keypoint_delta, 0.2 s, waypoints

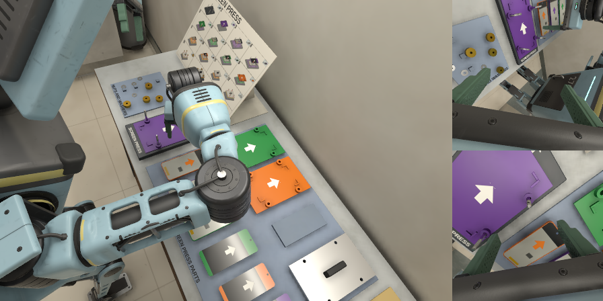R -46 708 517, 0 100 0, 100 -1 4, 88. L -226 561 777, 16 66 -73, -13 -72 -68, 110. Base. Camera 1631, 9 83 55, 99 -10 0

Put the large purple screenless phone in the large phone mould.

R507502478501500517499500482 L500500500 B500500500
